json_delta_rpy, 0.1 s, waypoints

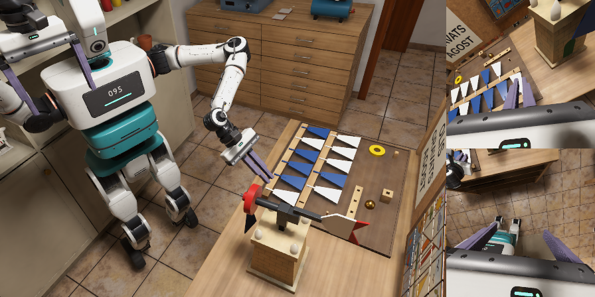R 331 -172 517, 0 0 -100, 0 -100 0, 128. L 628 231 130, 66 23 -71, 4 -96 -27, 9. Base. Camera 1049 -259 888, -58 44 -69, 66 75 -8

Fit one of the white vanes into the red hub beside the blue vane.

{"right": {"position": {"x": -0.3, "y": -0.2, "z": -0.5}}, "left": {"position": {"x": -5.6, "y": 30.6, "z": -56.0}, "rotation": {"roll": -15.0, "pitch": -3.3, "yaw": 15.7}}, "base": {"forward": -0.1, "left": 0.2, "turn_left": 0.0}}
